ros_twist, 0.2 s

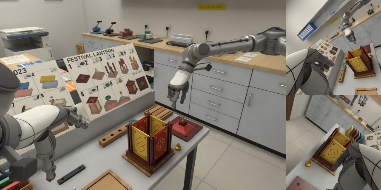R 591 -179 164, 0 2 -100, -1 100 2, 31, tips 13 18 134, 16 84 135, 7 47 80, -11 44 71. L 522 352 304, 17 -29 -94, -48 81 -34, 104, tips 9 10 133, 25 -112 135, 6 -113 135, -11 -113 131. Base. Camera 187 463 584, 62 -64 -45, -72 -69 -2

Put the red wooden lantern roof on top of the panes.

right_twist: {linear: {x: 0.004, y: -0.154, z: -0.110}, angular: {x: -0.01, y: 0.00, z: -0.02}}
right_gripper: {position: 0.032}
right_thumb: {thumb_x: 0.000, thumb_y: 0.000, thumb_z: 0.000}
right_index: {index_x: 0.000, index_y: 0.000, index_z: 0.000}
right_middle: {middle_x: 0.000, middle_y: 0.000, middle_z: 0.000}
right_ring: {ring_x: 0.000, ring_y: 0.000, ring_z: 0.000}
left_twist: {linear: {x: -0.001, y: -0.002, z: 0.001}, angular: {x: 0.00, y: 0.00, z: 0.00}}
left_gripper: {position: 0.104}
left_thumb: {thumb_x: 0.000, thumb_y: 0.000, thumb_z: 0.000}
left_index: {index_x: 0.000, index_y: 0.000, index_z: 0.000}
left_middle: {middle_x: 0.000, middle_y: 0.000, middle_z: 0.000}
left_ring: {ring_x: 0.000, ring_y: 0.000, ring_z: 0.000}
cmd_vel: {linear: {x: 0.000, y: 0.000}, angular: {z: 0.00}}
